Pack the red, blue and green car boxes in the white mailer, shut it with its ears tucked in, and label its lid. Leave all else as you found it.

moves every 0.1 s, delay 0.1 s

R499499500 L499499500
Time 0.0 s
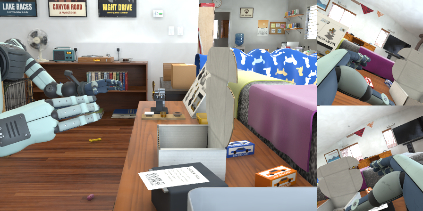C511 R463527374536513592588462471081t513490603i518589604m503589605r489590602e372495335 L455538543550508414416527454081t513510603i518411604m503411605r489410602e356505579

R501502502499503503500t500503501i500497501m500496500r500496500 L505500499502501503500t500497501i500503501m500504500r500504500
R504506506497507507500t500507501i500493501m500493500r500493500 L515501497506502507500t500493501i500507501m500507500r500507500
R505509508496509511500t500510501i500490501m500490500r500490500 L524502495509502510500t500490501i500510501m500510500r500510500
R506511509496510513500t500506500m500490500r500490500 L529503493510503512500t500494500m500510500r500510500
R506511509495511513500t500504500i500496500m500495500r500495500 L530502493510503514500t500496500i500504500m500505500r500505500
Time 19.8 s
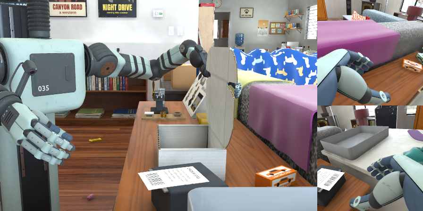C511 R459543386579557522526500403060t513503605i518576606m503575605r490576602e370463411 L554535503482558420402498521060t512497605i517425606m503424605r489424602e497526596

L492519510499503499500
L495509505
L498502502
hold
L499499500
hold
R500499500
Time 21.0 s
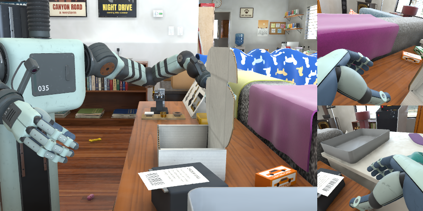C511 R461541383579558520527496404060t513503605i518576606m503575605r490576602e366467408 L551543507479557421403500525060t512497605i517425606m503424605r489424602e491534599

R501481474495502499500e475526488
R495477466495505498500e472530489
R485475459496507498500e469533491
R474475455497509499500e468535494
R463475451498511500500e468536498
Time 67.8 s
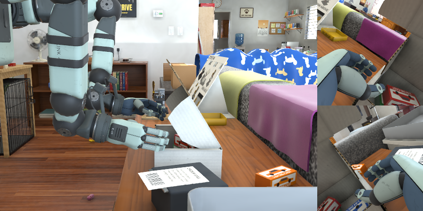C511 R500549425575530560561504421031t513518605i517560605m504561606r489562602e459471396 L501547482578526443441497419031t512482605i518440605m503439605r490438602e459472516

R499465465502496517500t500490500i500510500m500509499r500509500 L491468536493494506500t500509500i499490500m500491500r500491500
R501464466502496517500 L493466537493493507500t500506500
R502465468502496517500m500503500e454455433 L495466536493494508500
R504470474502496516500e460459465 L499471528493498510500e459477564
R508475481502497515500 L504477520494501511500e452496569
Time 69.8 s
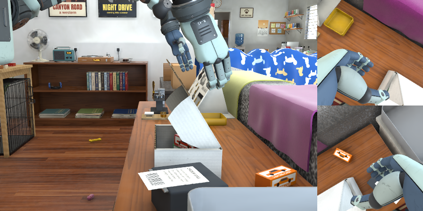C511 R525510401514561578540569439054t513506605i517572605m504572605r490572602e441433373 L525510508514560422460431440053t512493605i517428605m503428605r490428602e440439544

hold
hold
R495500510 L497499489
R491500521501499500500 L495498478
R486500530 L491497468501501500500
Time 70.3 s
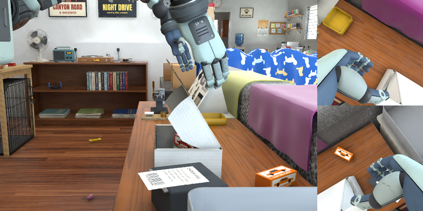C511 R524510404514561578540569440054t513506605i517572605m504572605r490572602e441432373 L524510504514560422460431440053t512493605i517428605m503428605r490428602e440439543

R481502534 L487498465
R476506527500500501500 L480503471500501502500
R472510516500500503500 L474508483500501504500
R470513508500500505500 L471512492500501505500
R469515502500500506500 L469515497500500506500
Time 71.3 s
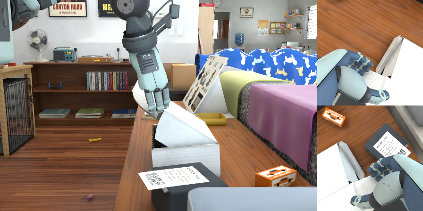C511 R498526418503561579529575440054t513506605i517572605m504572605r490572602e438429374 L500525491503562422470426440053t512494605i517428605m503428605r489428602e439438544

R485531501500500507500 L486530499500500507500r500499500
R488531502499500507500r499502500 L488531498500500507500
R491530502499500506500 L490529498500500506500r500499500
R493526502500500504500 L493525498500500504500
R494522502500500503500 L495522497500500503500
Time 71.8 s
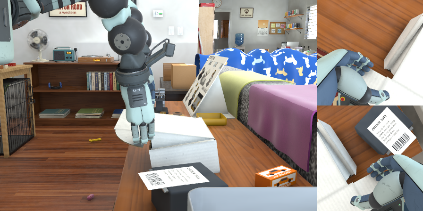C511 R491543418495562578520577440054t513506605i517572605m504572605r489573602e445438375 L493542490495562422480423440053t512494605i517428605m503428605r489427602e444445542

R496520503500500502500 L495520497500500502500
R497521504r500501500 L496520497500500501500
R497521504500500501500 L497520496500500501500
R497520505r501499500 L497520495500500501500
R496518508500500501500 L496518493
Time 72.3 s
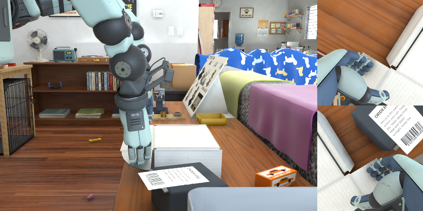C511 R490555420493562578518578440053t513506605i517571605m504572605r489574602e450446377 L492553488493562422482422440053t512494605i518429605m503428605r489427602e449453540

R495515510i500501500 L496516490
R495510510 L496510490
R496505509 L496505491i500498501
R497502505 L497501494500500500500
R498500502 L498500497
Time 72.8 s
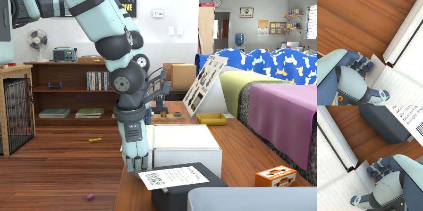C511 R488561425493562578517578440054t513506605i518572605m504572605r490573602e453452381 L490560484493562422483422440054t512494605i518427605m503428605r489427602e452458537

hold
Li500501500
hold
Li500502500
Li500502499
R500500501i501499500
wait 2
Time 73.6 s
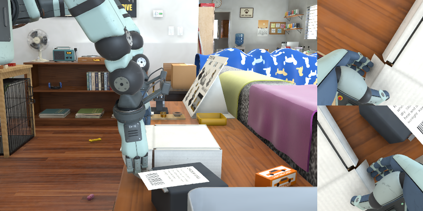C511 R488561425493562578517578440054t513506605i517573605m504572605r490573602e454452381 L490560483493562422483422439053t512494605i518427605m503428605r489427602e452458536

hold
R499501504 L499501495
R499503508 L499504491
R499504506i500499501 L499505493i501502501
R499504502 L500504497
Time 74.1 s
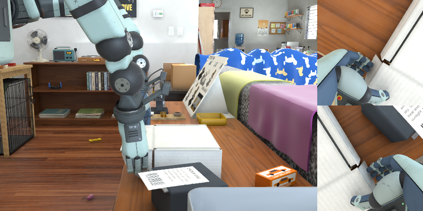C511 R488562427493562578517578440054t513506605i518572605m504572605r490573602e454453382 L490561481493562422483422440053t512494605i518428605m503428605r489427602e453459535

R499504500i499499500 L500503499
R499504500 L499503499
hold
Li499500500
Rt500501500i500501500 Li499499500
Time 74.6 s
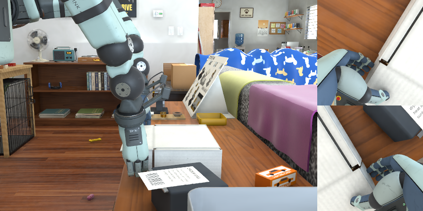C511 R488564428493562578517578440054t513506605i517571605m504572605r490573602e455454383 L490562481493562422483422440053t512494605i518429606m503428605r489427602e453460534

hold
hold
Rt500502500
Li500500499
R499500500501500500500
R499500500502500500500 L499500500501500500500
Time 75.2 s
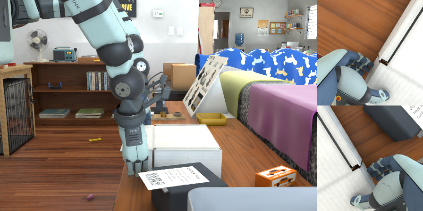C511 R488564428493562578517578440054t513506605i517572605m504572605r490573602e455454383 L490562481493562422483422440053t512494605i518428605m503428605r489427602e453460534

R499501500 L499501500t501499500
R499503500 L499502500500500500500
R499503501501500500500 L499502500499500500500
R499503501502500500500 L499502500498500500500i500500501
R499502501503500500500t500503500i500499500 L499502499497500500500
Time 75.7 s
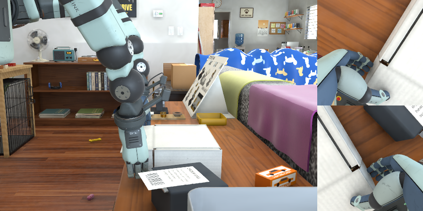C511 R488565428493560580517580442055t513506604i517573605m504572605r490573602e455456382 L490563481493562422483422439054t513494605i518428605m503428605r489427602e453461534

R499501500504500500500 L499501499496500500500i500501501
R499501501504500500500 L499501499496500500500t500498500
R499501501503500500500 L499501499497500500500i500501500
hold
Rt500503500
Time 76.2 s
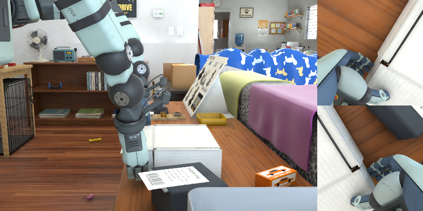C511 R488566428493555583517583447054t513506604i518572605m504572605r490573602e455458379 L490564480493557418483419444054t513494605i518428606m503428605r489427602e453463536

R499500500497500500500 L499499500503500500500
R499499500494500500500t500504500 L499498500506500500500
R499498499492500500500 L499498500507500500500t500497500
R499498499492500500500 L499497501508500500500
R499498500495501500500 L500498501
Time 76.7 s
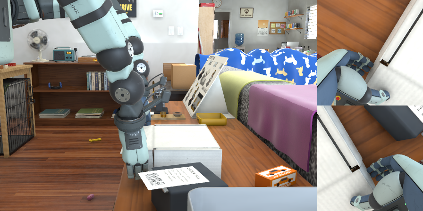C511 R488565428492560579517579441054t513506604i518572605m504572605r490573602e455456382 L490564481493563422483422439054t513494604i518428606m503428605r489427602e454461533

R499499500 L500499500502500500500t499497500
hold
Li500501499
Rt499504500
R499501500501500500500i501499500 L499501499497500500500
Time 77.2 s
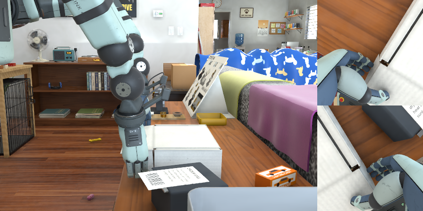C511 R488565428493564577516577438054t513506604i518572605m504572605r490573602e455455384 L490563481493566426483426435053t512494604i518428605m503428605r489427602e454459531

R499501500502500500500t499505500 L499501499495500500500i500501500
R500501500502500499500 L499501500
R500501500t500505500 L499501500t501498500
R499501500501500500500 L499501499499500500500
R499502500502500500500i500499500 L499501499498500500500i500500501
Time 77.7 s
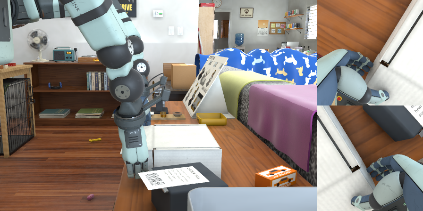C511 R488565428493562578517578440054t512506604i518572605m504572605r490573602e455455383 L490564481492563423483423439053t512494604i518428605m503428605r489427602e454461533

R500502501503500500500 L500501499497500500500t501497500
R500501501503500500500 L500501499496500499500
R500501500504500500500t501505500 L499501499496500499500
R500502500503500500500 L499502499497500500500
R499501500502500500500i499500500 L499501499498500501500
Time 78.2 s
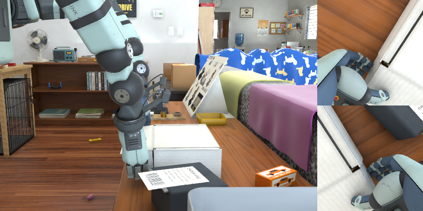C511 R488566428493557582517582445053t512506604i518572605m504572605r490573602e455457380 L490564481493559419483420443053t512494604i517428606m503428605r489427602e453462536

R499501500500500500500
R499500500497500500500t501505501i499500501 L500500499502500500500
R499499500494500500500t501505501 L499499500506500500500e503497492
R499498499492500500500 L499497500508500500500
R499498499492500500500t501503500i500501500r500499500 L500497500508500500500
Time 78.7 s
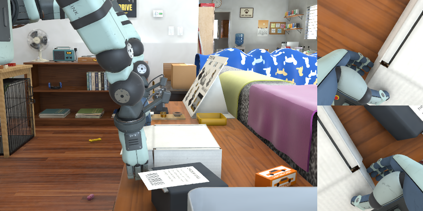C511 R488566428493559580517580442054t512506605i517572606m504572605r490573602e455456382 L490564481492560421483421441053t512494604i518428606m503428605r489427602e453462535

R499499500495500500500t501506499i501499499m500498500r500495500 L500498501506500500500t501497500
Rt500507499i501498499
Rt500507500i500498500 L499500500
R500501499499500499500t500499500i500501500m500501500r500504500
hold
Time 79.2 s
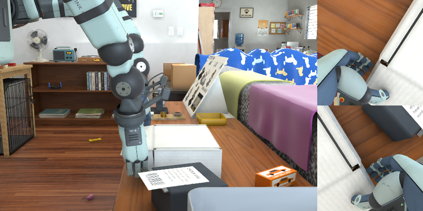C511 R488565428493565576516576437051t513508604i518571605m504571605r490568602e455454385 L490563481493567426483426435052t513493604i518428606m503428605r489427602e454460531

R499500499499500500500t500499500
R499500500 Lt500498501
hold
R499501500 L499501500
R500502500t500502500 L500503500
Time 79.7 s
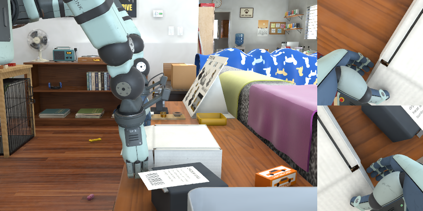C511 R488565427493565575517575436055t513505604i518572605m504572605r490573602e455454385 L490563481493567426483426435053t513493605i518428606m503428605r489427602e454460531

R500503500 L500504500
R500504500t500503500 L500504500t501497500
R501504500 L500504499
R501503500t500504501 L501504499
R500502500t501505501 Lt502495500
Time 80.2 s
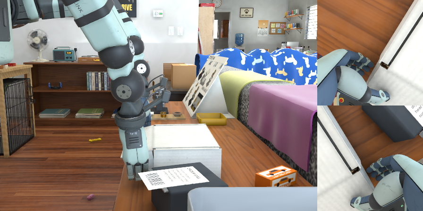C511 R488567427493565575517575436056t512504604i518572605m504572605r490573602e456456386 L490565481493566426483426435054t512495605i518428606m503428605r489427602e454461531

Lt502495500
Rt502506500 Lt502494499
Rt502506500 Lt503494499
R499499500t502507500
R499490499
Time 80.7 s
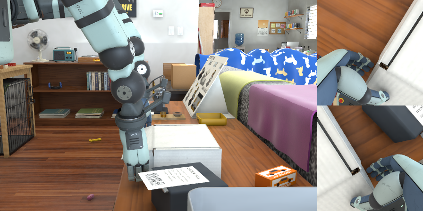C511 R489567427493565576517575437055t512504604i518572605m504572605r490573602e456456386 L490565481492566426483426435054t512495604i518428606m503428605r489427602e455461531

R500479498t501502500i500498500m500498500r500498500
R501467499500500499500t500497500i500495500m500495500r500495500
R503460503500501497500i500492500m500492500r500492500 Lt503493501
R511467516501504492500i500495500m500495500r500495500
R520477528501507488500i500495500m500495500r500495500
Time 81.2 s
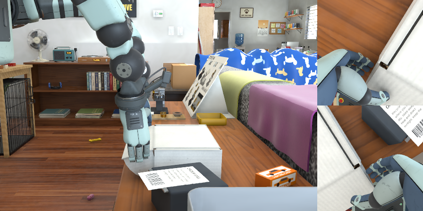C511 R490554427495566575518575436049t513506605i518567605m504567605r490568602e452446384 L490565481492566426483426435054t512495604i518428606m503428605r489427602e455461531

R527485535499510488500t500501500i500499500m499500500r500495500
R531490537498513489500t500510500i500495500m500498500
R531496534496514493500t500501500i500499500r500499500 Lt502493501
R531500530494515498500t500503500i500498500m500497500r500499500
R530503529494516501500t500503500i500499500 Lt502492500
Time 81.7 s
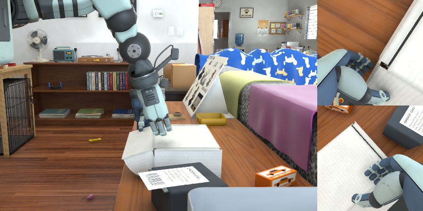C511 R506547445523567571519569430039t513511605i518562605m503563605r490562602e454445399 L490565481492566426483426435054t513495605i518428606m503428605r489427602e455461531

R528505526494516502500t500506500 Lt503491500
R522506520495513502500t500506500
R514507513496509501500t500505500
R507510506498505500500t500511498i500494499m500497499
R503513501t500501500i501500500m500499500
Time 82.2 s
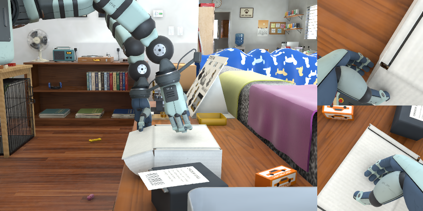C511 R520550457537574556498561421033t513516605i518561605m503561605r490561602e455458421 L490565481492566425483425436054t512495605i518428606m503428605r489427602e455461531

R501513499t499500500i500501500 Lt503490500
R499512500m500501501 Lt503490499
R498512501t500499500m500504501r499504501
Rm500506502r499507502
Rm500508502r498509502 Lt501493500
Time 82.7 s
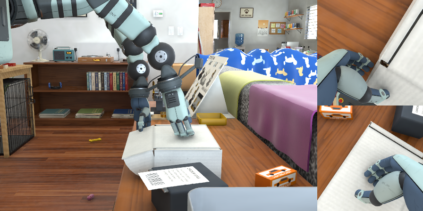C511 R521553457539575554496560420027t512518604i518560605m504555604r490555601e455463424 L490565481493566426483426435052t514492604i518428606m503428605r489427602e455461531

R499510502m500509503r498510502
Rm500511503r498511502 L501502500501500499500
Rm500512503r498512502 L501503501503501494500t501492500
Rm500512503r498513502 L502503501505502489500
Rm500513503r497514503 L503504501506502486500
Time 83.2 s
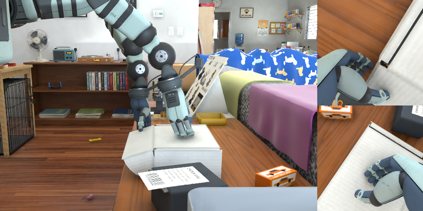C511 R521553457538575554496560420028t513518604i518560605m504556604r490556601e455463424 L490565481495568426479427435053t513494604i518428606m503428605r489427602e455461531

Rm500513503r497514503 L504505500507502484500t500490500
Rm500513502r497515503 L504506500508502484500
Rm500513502r497515502 L504506500508503484500
Rm500513502r497516502 L504506499508503484500t500487500
Rm500514502r497516502 L504506499508502483500t499486500
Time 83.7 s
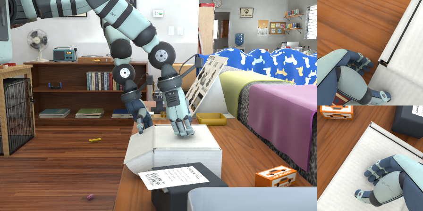C511 R521553457538575554496560420029t513518604i518560605m503558605r490558601e455463424 L493566482513574434457444429056t514497604i518428606m503428605r489427602e455460529

Rr497517502 L504506499508502483500
L505506499508503484500t498486500
Rm500514502r497517502 L506506499508503483500t497486500
Rr496518502 L506506500508502483500t497486500
L507506500508502483500t496485500
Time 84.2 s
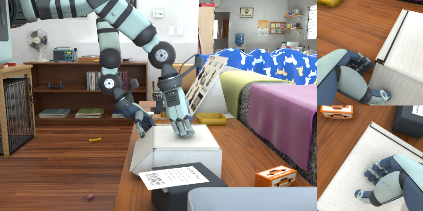C511 R521553457538575554496560420029t513518604i518560605m503560605r490559601e455463424 L495567482533574441439470427055t515496604i518428606m503428605r489427602e457464523

Rr496518502 L507507500509502483500
L508507500509502483500t495484499
Rr496519502 L509506500509502483500
Rm500514501 L510506501508502484500t494485499
Rr496520502 L511506502507502486500t493485499
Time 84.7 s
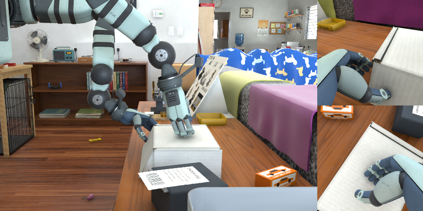C511 R521553457539574554496560420030t513518604i518560605m503560605r490559601e455463424 L498567481553567448430499428053t516494605i518428606m503428605r489427602e459473515

L512505501505501491500
Rm500513502 L513505501t494486499
Rr497520502 L513505501501499498500
Rr497521502 L513504501
Rm500512502 L510503501t499487499
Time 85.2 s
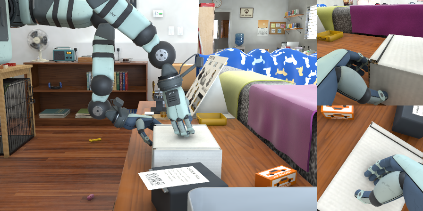C511 R522552457538574555496560420030t513518604i518560605m503561605r489560602e455463424 L502568481560562450429513430052t509493604i518428606m503428605r489427602e459478510

Lt501487499
Lt503491500
Rm499510502 Lt504492500
R496512500r496521501 L503500500t504493500
R496497499 L496497501t505493500
R495482496501500501500m499509501 L490491503t505494500
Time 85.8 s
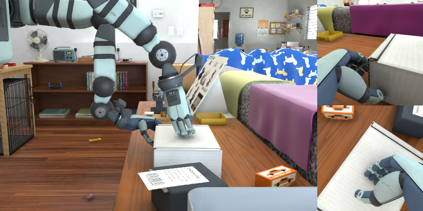C511 R522552457539575554496560420031t513518604i518560605m504563606r490561603e455463424 L503569482561562450430513430049t508489604i518428606m503428605r489427602e459479510

R490476482505502500500m499503500 L489480504t505497500
R483476469509504499500m500492499r501499499 L491470503500500500500t502498500m500502500r500502500
R478480460511506500500m500490498r503486499 L504467498498499505500t500502500i500504500m500505500r500505500
R476484456512507501500r503484499e495475441 L519468495495497509500t499503500i500507500m500509500r500509500
R477487455513507501500r502488499 L528472492493497512500i500510500m500505500r500505500
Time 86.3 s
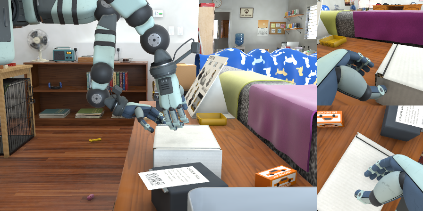C511 R515542446541569560491568427032t513518604i518560605m503564606r488574603e455447405 L501558483560563450430510429042t514484604i518429606m503430605r489429602e459469519

R477489455513507502500 L532477491492497514500i500504500m500505500r500505500
R476493455513507502500r500497500 L533478490492497514500i500505500m500504500r500505500
R476498454513506501500 L532478490492497514500t500492499i500504499m500503499r500504500
R476504454513507501500r500499500 L532478492493497514500t500499500i500502500m500501500r500501500
R476510455512507501500 L530480493493498513500t500497500m500501500r500501500
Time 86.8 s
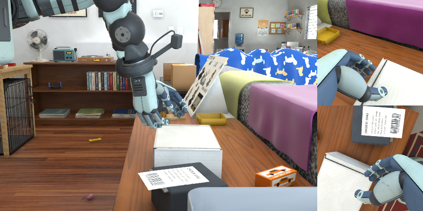C511 R503537421549554569481584449030t513518604i518560605m503561605r489562602e445441371 L518545478546569444436483426035t513486604i518439606m504438605r489438602e456455522

R477517457512507501500 L523484494494498510500t500494500i500504500m500502500
R478521459512506502500 L516489496496499507500t501483497i500510498m500505499
R478524459511506502500 L508494498498499504500t500499500i500499500m500501500
R478525460511507501500 L501498500i500496500m500499500
R479523462510506501500
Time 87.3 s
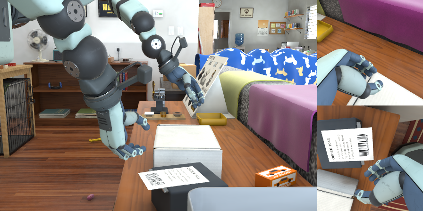C511 R490546398557538573473592472030t513518604i518560605m503561605r489561602e428453344 L530537475536571439443466426018t513474603i518445605m504442605r489439602e455453520

R480521464509505501500
R484517472508505500500
R489511482506503500500 Lt500501500
R494505492
R498501498500501500500
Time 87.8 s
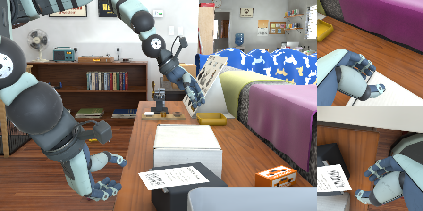C511 R481556381564527572470595491030t513518604i518560605m503561605r489561602e414464333 L529537475536571440443466426029t513481604i518440605m504440605r489439602e455453520

hold
hold
hold
hold
R506502504
R513505508
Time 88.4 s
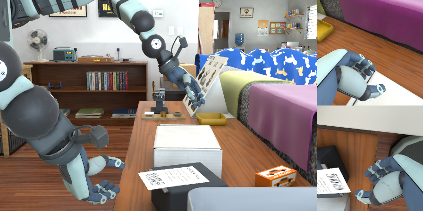C511 R481556380564527572470595491030t513518604i518560605m503561605r489561602e413465333 L529537475536571440443466426029t513482604i518440605m504440605r489439602e455453520

R516507510
R516507510
R514504508
R513501506
R512500505
